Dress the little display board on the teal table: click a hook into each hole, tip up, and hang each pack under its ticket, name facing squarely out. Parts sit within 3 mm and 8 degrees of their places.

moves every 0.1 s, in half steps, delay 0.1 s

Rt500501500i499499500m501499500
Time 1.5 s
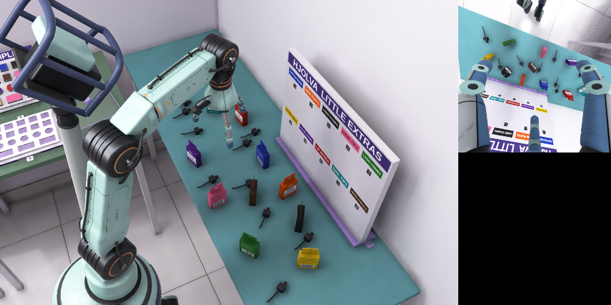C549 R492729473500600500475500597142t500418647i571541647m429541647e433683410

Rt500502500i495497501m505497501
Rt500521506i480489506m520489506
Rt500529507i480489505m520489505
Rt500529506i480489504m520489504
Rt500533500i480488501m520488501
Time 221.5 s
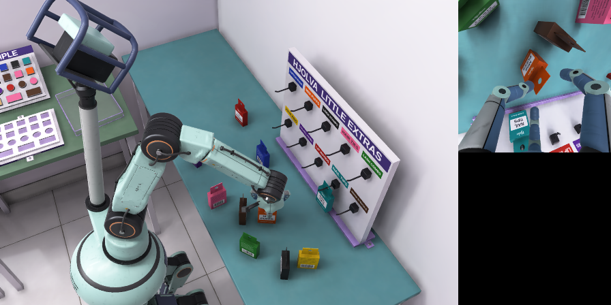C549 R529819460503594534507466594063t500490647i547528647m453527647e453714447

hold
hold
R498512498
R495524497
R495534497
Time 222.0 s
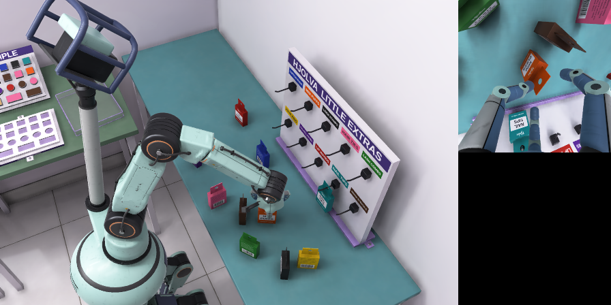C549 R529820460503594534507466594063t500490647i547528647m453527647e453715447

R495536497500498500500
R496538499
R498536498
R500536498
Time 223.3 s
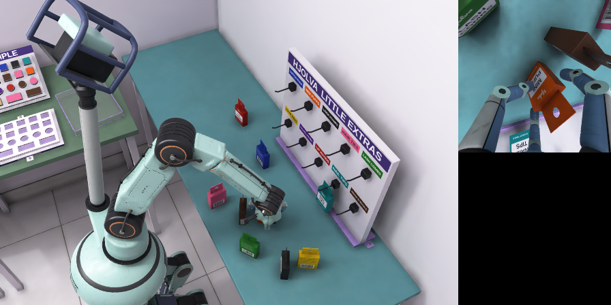C549 R528835459503594534506466594063t500490647i547527647m453527647e461719446

hold
Ri488494498m513494499
Ri484494497m516493498
Rm516494498
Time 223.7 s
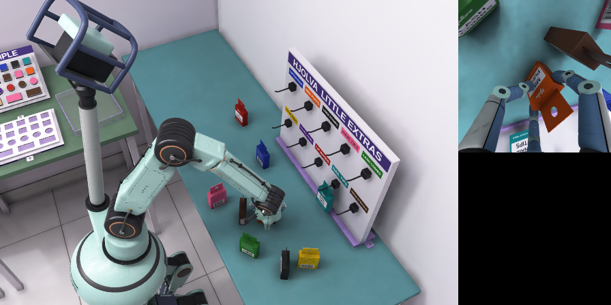C549 R528835459503594534506466594048t500490647i538519647m462520647e461719446

Ri484496498m515496498
hold
hold
R500494502498504502500
R501484504498510502500
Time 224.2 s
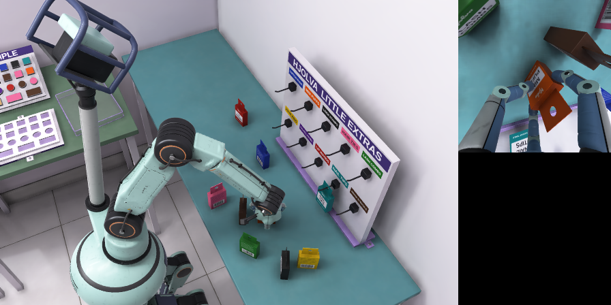C549 R528835459503594534506465594047t500490647i538518648m462518648e461719446

R502468516500518500500
R502452530500528500500
R505434550500536500500
R510418565500540500500
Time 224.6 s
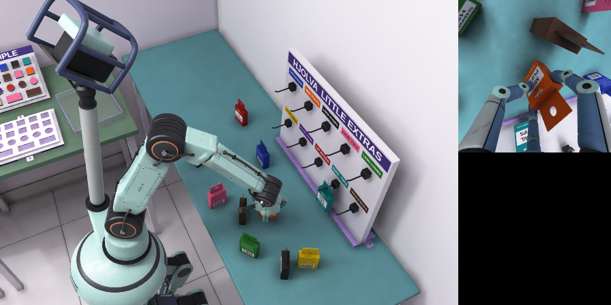C549 R529827464508594533523466591046t500490647i538518648m462518648e455716448

R511410573500540500500
R511408577500540500500
R512410579502540500500
R514412579502540500500
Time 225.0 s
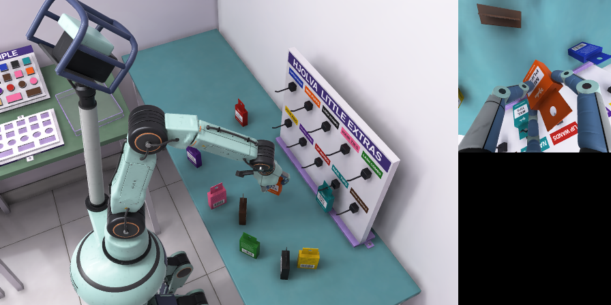C549 R531807480518594528549467581046t500490647i538518648m462518648e443711451

R514414581502540500500
R514414581502540502500
R515412585500540502500
R516416583500540500500
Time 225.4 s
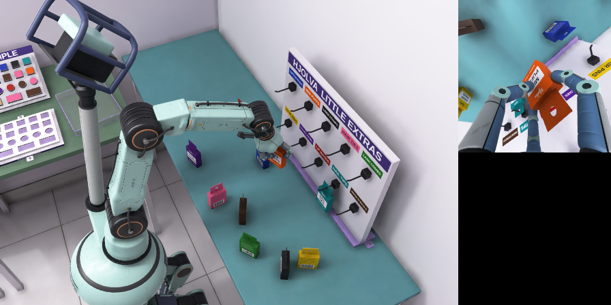C549 R535788497525594522570466563046t500490647i538518648m462518648e439710452

R517426576502538500500
R516438564502532500500
R517460546502522500500
R518480528502512500500
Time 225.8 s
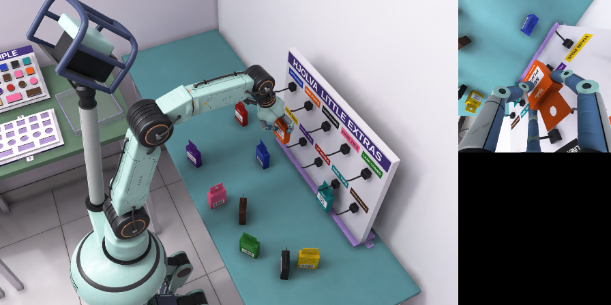C549 R538774511530594516583466545046t500490647i538518648m462518648e443712458

R512494512
R503498504500500500500
hold
hold
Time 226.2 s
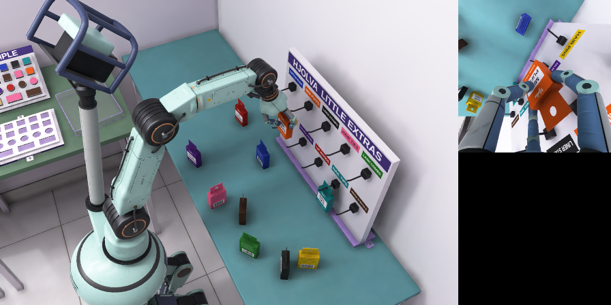C549 R540771515531594514585466540046t500490647i538518648m462518648e446714460

hold
R509504505
R516506510500500498500
R520508511
R520508511
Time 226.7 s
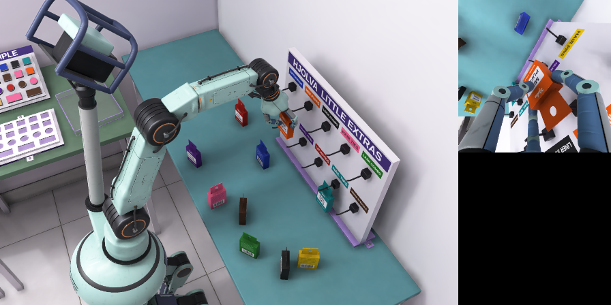C549 R541772516531594514585466540046t500490647i538518648m462518648e448715461

R522510511
R524508511
R524506511
R524502513
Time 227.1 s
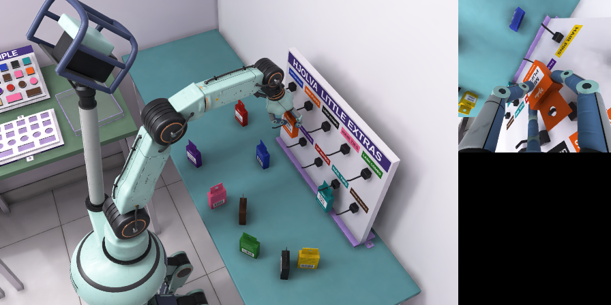C549 R546774518531594514585466540046t500490647i538518648m462518648e452717464

R522502511
R520502509
R511504504
R504506501
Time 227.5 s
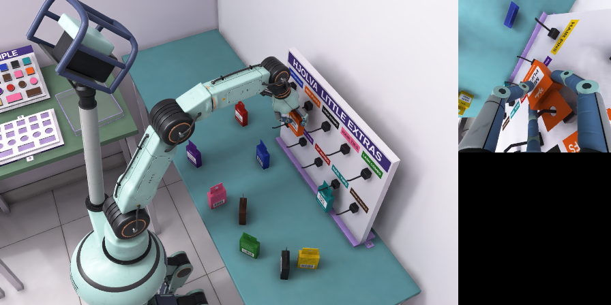C549 R551775521531594514585466540046t500490647i538518648m462518648e457721467

hold
hold
hold
Ri514508500m486508500
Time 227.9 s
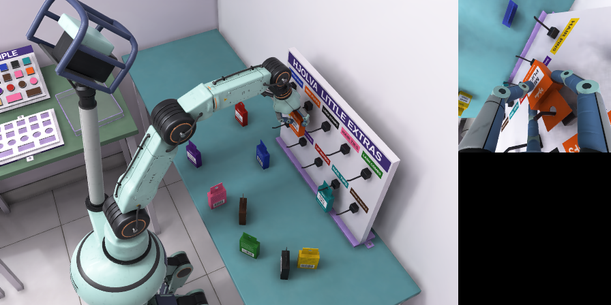C549 R552775521531594514585466540046t500490647i538518648m462518648e457721467

Ri518511499m482511499
Ri519511499m481511499
Ri508506499m492505499
Ri497500499m503500499
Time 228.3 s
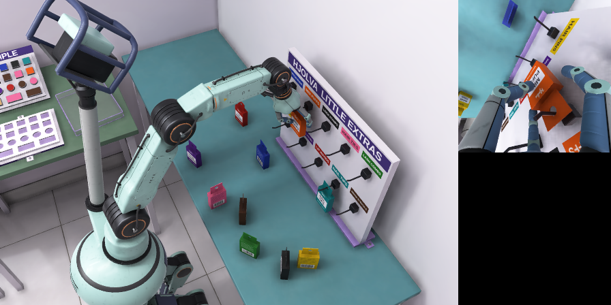C549 R552775521531594514585466540072t500490647i554528647m445528647e457721467

Ri493499499m508498499
Ri494499499
hold
Ri498500500m502500500
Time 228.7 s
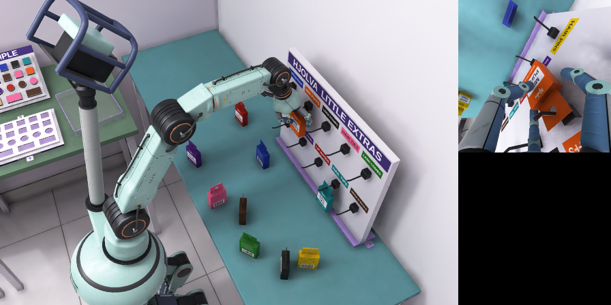C549 R552775521531594514585466540064t500490647i548527646m452527646e457721467

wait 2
R491500495
R480502491500498500500
R472500486500496500500
R465500485498494502500
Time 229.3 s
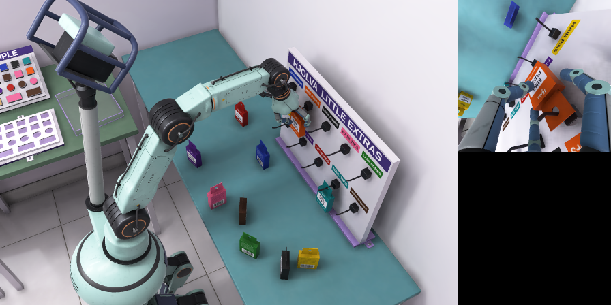C549 R551776520531594514585466540063t500490647i547527646m453527646e455719466

R459500482498488502500
R452500479497478505500
R444498478495462507500
R441500480493446509500
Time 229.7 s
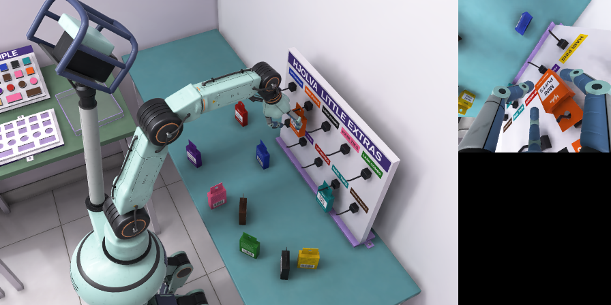C549 R543776517529594516582467547063t500490647i547527646m453527646e448715461

R448500488491438509500
R457500496489436510500
R467506507489434510500
R473508512489432508500
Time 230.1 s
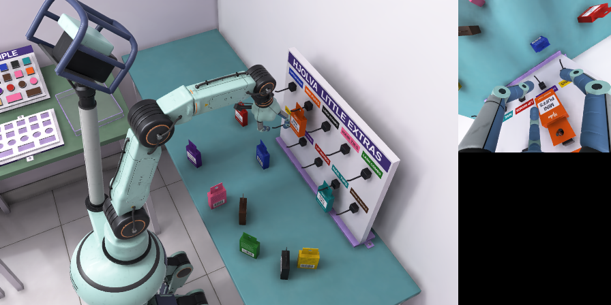C549 R529775514515597519554476581063t500490647i547527646m453527646e444712458

R480512517486434504500
R483518519486434502500
R487528522486434502500
R492534525488436500500
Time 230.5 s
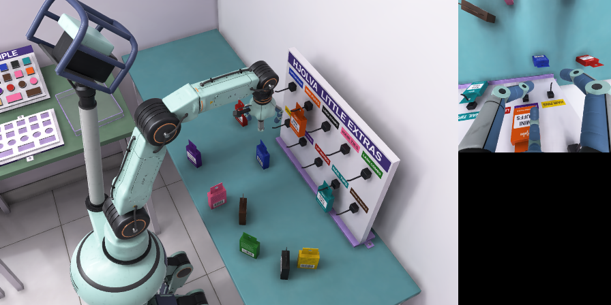C549 R524778517502599514508486599063t500490647i547527646m453527646e448715462

R496544527488434498500
R498552527487434496500
R500558528487434494500
R502560528489436494500
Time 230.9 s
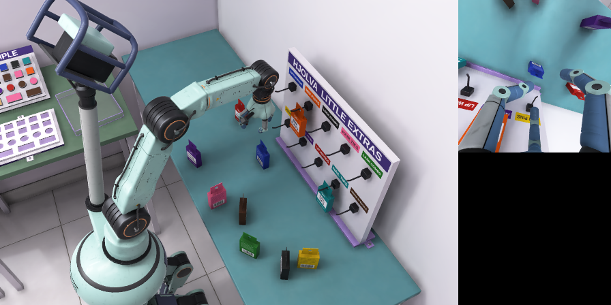C549 R523788522499600504460496592063t500490647i547527646m453527646e453719468

R504562528491436491500
R504562524490434489500
R505556521492434489500
R505550519494434489500
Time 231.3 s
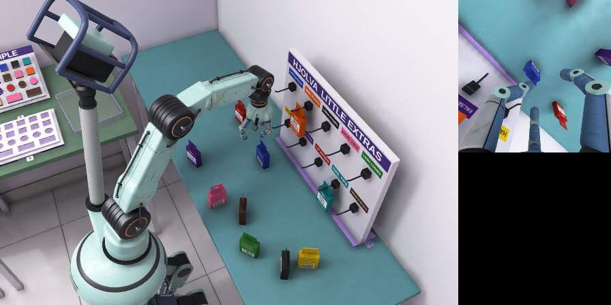C549 R523799527503600497426504567063t500490647i547527646m453527646e456722473

R506542515496436486500
R504534512498436486500
R503528508500436486500
R505526505500434486500
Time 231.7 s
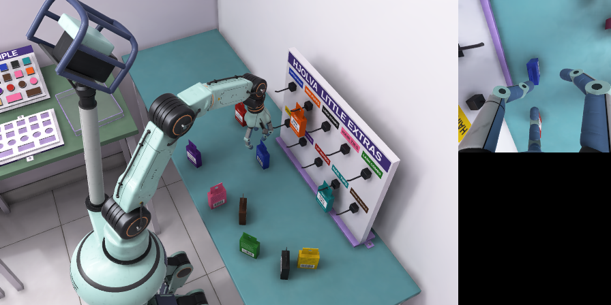C549 R525811531515599497403515518063t500490647i547527646m453527646e455723475

R505522505500438488500
R505516503502442488500
R504512501502456490500
R504508499503472493500
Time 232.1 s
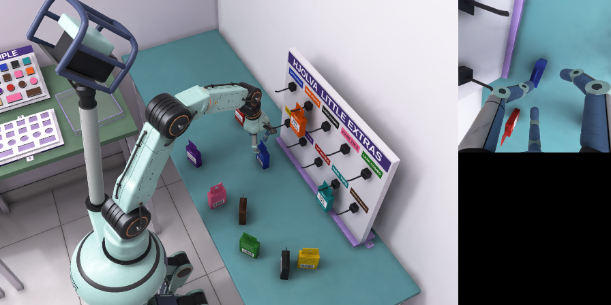C549 R526815533523597505406523477063t500490647i547527646m453527646e453720473

R502504502502486498500
hold
hold
R500500500
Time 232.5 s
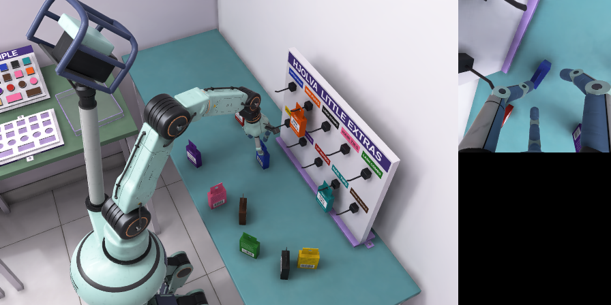C549 R527816533525596511413528460063t500490647i547527646m453527646e453720471

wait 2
R504510501
R510522502
R515532504
R515536506
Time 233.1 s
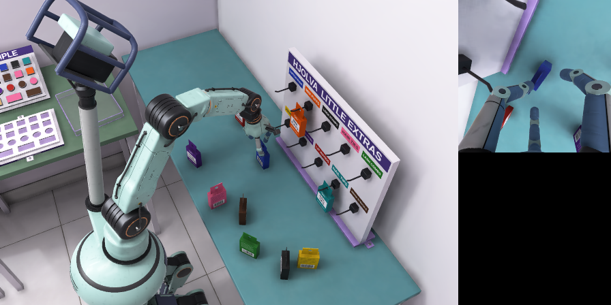C549 R528819533525596511413528460063t500490647i547527646m453527646e454721472

R515534506
R515534506
R515532506
R513530506
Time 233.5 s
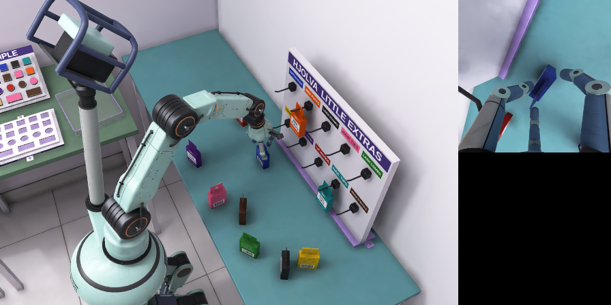C549 R531826535525596511412527460063t500490647i547527646m453527646e458725476

R511522506
R507516503
R504508501
hold
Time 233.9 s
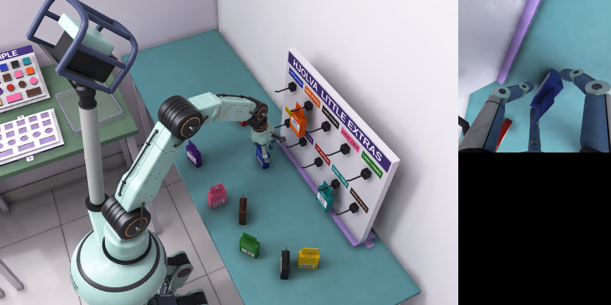C549 R533831536525596511413527460063t500490647i547527646m453527646e461728478

R500500500
hold
Ri492495500m508496500
Ri485491500m515491500
Ri485491500m515492500
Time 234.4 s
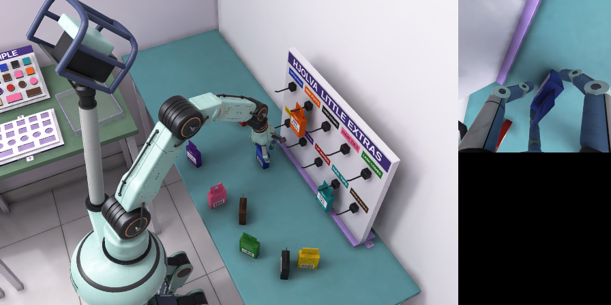C549 R534832536525596511413528460057t500490647i543525646m456525647e461728478

hold
Ri485494499m515494499
Rm516494498
Rm516495498
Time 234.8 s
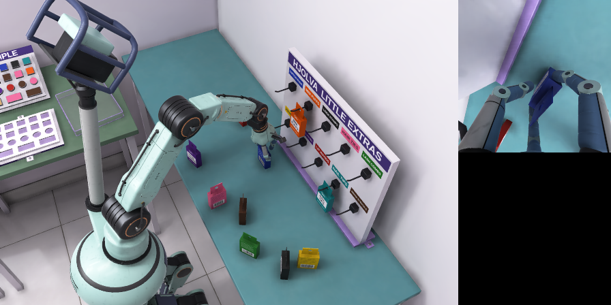C549 R534832536525596511413528460047t500490647i538518648m462519648e461728478

Ri485498498m515498498
hold
hold
R498490500500508500500
R496482499500516500500
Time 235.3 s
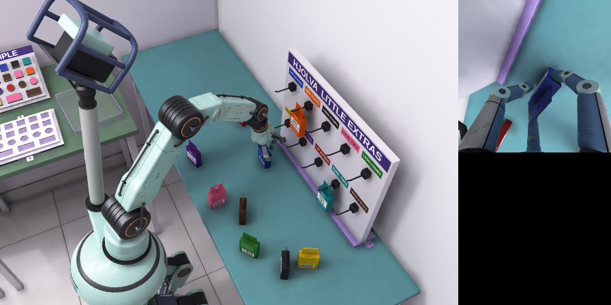C549 R534832536525596511413528460046t500490647i538518648m462518648e461728478

R493472497500532500500
R491468495500548500500
R485470492500558500500
R478480489500564500500
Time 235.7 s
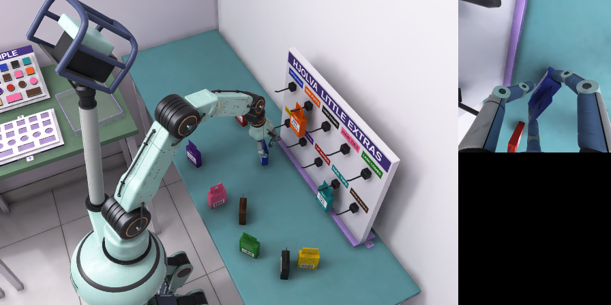C549 R532826535527596504405528486046t500490647i538518648m462518648e459726478

R471488484498566500500
R467494481498566502500
R463502479500568502500
R460510478500566500500
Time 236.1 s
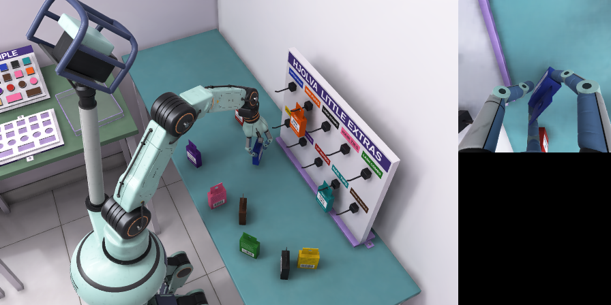C549 R525823531526596491410527533046t500490647i538518648m462518648e456725479

R463514479498566500500
R467518481498566500500
R475520483500564500500
R482520488500558502500
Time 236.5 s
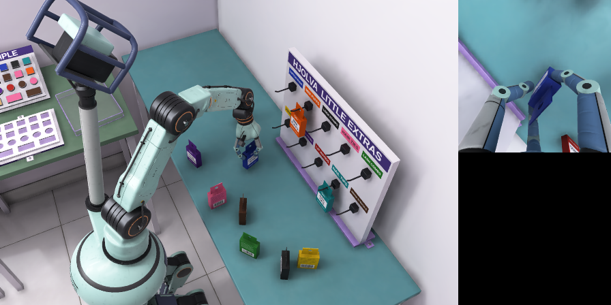C549 R518826526520596480432528568046t500490647i538518648m462518648e455725480

R491518495500544502500
R498514498500526500500
R500508500500512500500
hold
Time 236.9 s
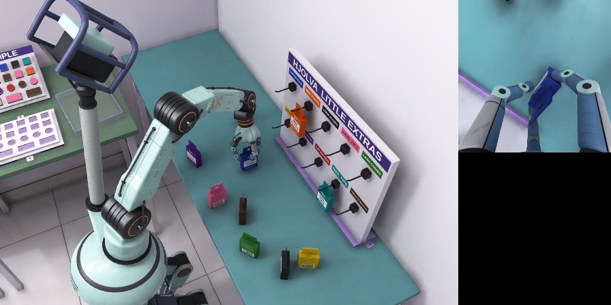C549 R516830525512596475459528587046t500490647i538518648m462518648e457728482

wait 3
R500502498
R500504498502498500500
R502506498504498501500
R502508498
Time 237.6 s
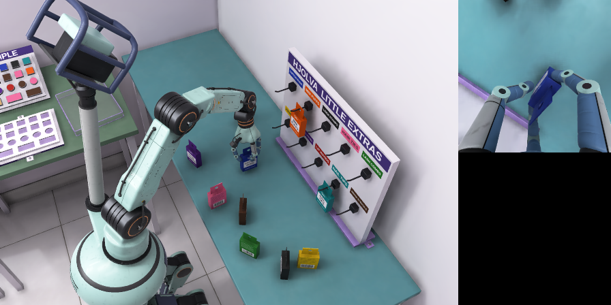C549 R516831525512596476459527587046t500490647i538518648m462518648e458728482

R500510498
R500510500
R500500500
hold
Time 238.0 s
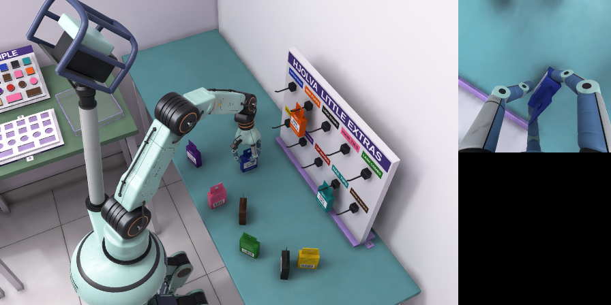C549 R516832524511597477458526587046t500490647i538517648m462517648e458728482

R500500500
hold
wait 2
Ri501502500m499502500
Ri517510499m483510499
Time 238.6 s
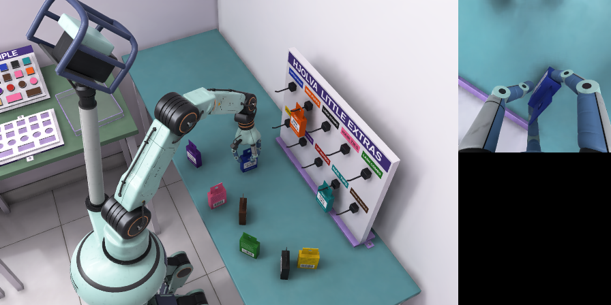C549 R516832524511597477458526587046t500490647i538517648m462518648e458728482

Ri519511499m481511499
Ri518511498m482511498
Ri502503499m498503499
Ri494499500m506499500
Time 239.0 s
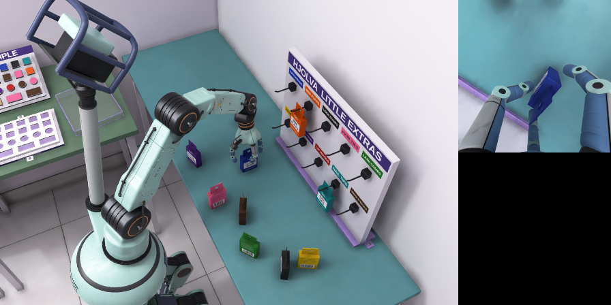C549 R516832524511597477458526587072t500490647i555528647m445528647e458728482

Ri491498500m509498500
hold
hold
hold
Ri499500500
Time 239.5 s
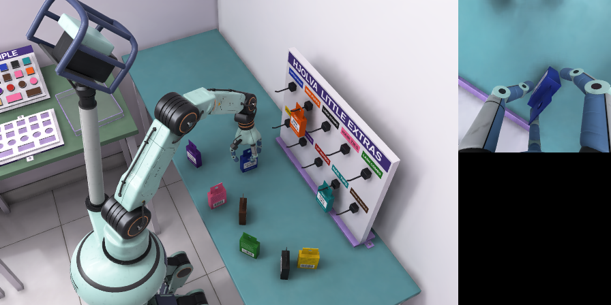C549 R516832524511597477458526587064t500490647i548527647m452527647e458728482

hold
R500500500502500500500
R500502500508500503500
R502504498515500506500
R501504494522500511500
R503504493528500514500
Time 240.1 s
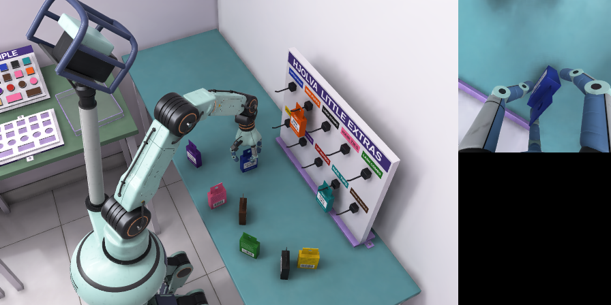C549 R516832524509598483458520588063t500490647i547527647m452527647e458727480

R503506493533500515500
R503508495533500515500
R503506495533500515500
R503506493533500515500
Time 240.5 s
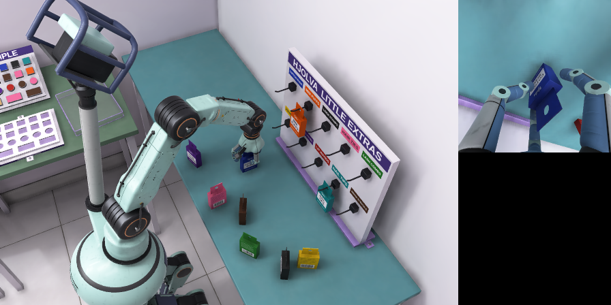C549 R516834524500600502457498590063t500490647i547527647m452527647e459725474

R503508493533500517500
R503508495531500516500
R503506495526500512500
R503504495520500509500
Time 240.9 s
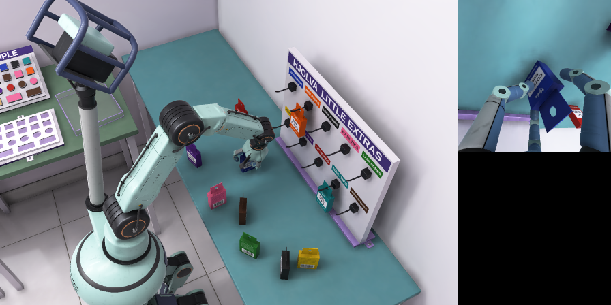C549 R516835523487595528459469586063t500490647i547527647m452527647e463725469

R502502498511500504500
hold
hold
hold
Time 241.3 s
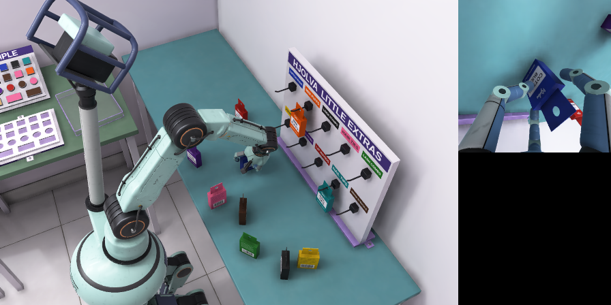C549 R517836523483591537460460582063t500490647i547527647m452527647e465726468

Ri492495500m509495500
Ri484491500m516491500
Rm515492500
Rm510494500
Ri485493498m516493498
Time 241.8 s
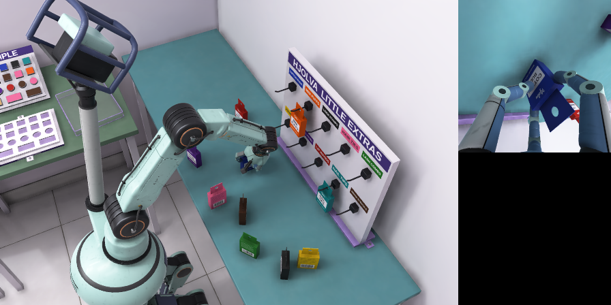C549 R517836523483591537460460582050t500490647i539522647m461522647e465726468

Ri484493498m517493498
Ri484494498
Ri484496498m515496498
hold
